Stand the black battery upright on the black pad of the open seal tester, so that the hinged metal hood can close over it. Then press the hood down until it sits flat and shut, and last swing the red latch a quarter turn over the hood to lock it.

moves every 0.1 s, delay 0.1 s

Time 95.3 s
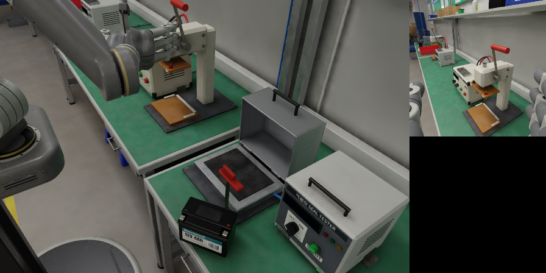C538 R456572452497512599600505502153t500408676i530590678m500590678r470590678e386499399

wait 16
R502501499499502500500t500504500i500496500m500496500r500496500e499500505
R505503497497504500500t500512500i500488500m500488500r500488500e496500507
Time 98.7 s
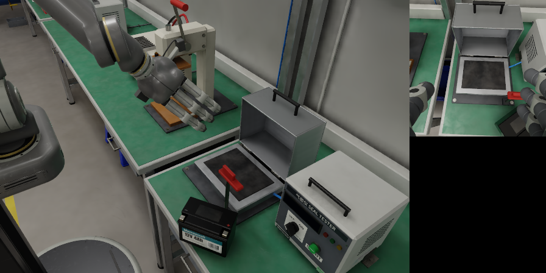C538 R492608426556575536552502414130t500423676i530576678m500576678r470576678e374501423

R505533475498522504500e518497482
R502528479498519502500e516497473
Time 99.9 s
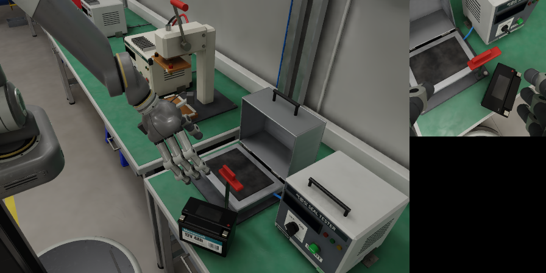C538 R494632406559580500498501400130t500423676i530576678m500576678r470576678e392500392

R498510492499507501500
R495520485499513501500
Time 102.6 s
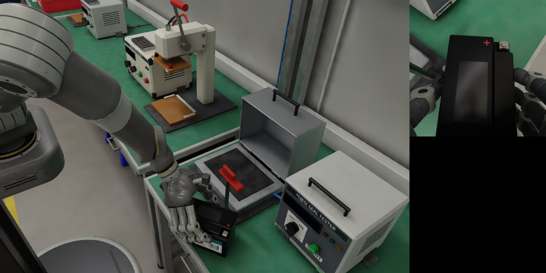C538 R501679387552583479463500407096t500436676i530556678m500556678r470556678e440540352

R500500500500499500500t500505500i500495500m500495500r500495500
Rt500505500i500501500m500501500r500500501
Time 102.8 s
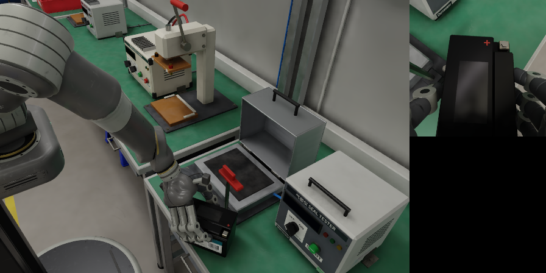C538 R501679387552583479463500407092t500439676i530554678m500554678r470554678e440540352

R500500501t500505500i500501500m500501500r500501500
Rt500504500
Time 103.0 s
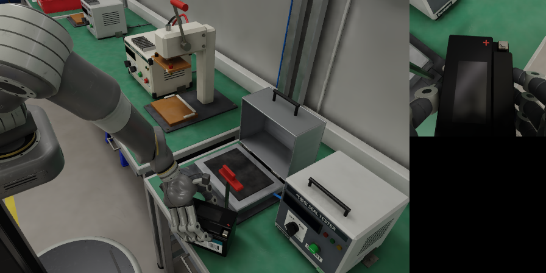C538 R501679387552583480463500407088t500442676i530553678m500553678r470553678e440540352

Rt500504500
Rt500505500
hold
Rt500505500i500497500m500497500r500497500
Rt500515499i500491500m500491500r500491500
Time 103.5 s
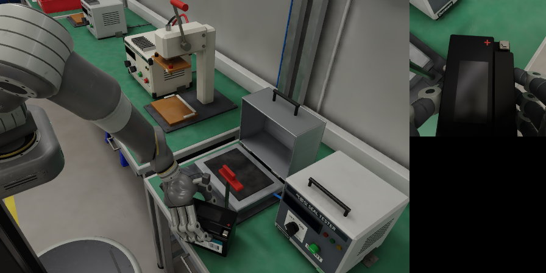C538 R501679388552583480464500407085t500446676i530554678m500554678r470554678e440540352

R499497499t500525496i500485499m500485499r500486499
R499492498500501500500t500527495i500484499m500485499r500485499
R498484495t500528495i500484499m500484499r500484499
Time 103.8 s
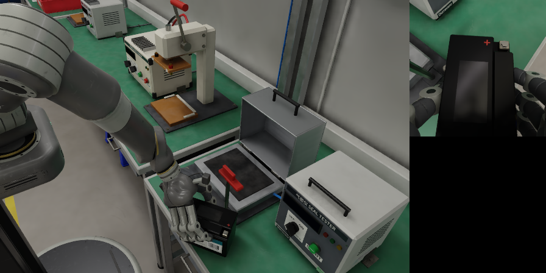C538 R501679387552583480463500407082t500447676i530552678m500552678r470552678e440540352

R497474492499502499500t500528495
R494463490500503500500i500484498m500484498r500484498e471468510
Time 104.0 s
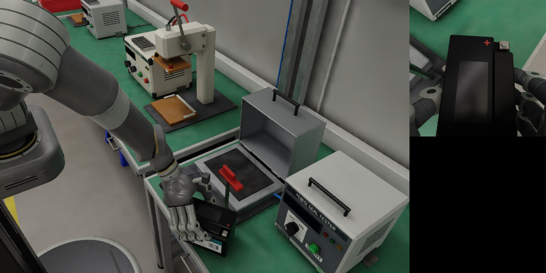C538 R501678387552583480463500407081t500448676i530552678m500552678r470552678e438537353

R493456489500504500500e463462515
R493451487500505500500e458458523
